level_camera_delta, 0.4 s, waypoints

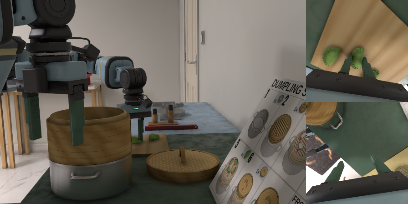R -166 139 556, 0 100 1, 89 0 -46, 81. L -70 308 1168, 0 100 0, -93 0 -37, 30. Base. Camera 335, 0 15 99, 100 2 0

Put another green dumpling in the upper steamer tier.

R500500500500500500500 L493433478502482498499
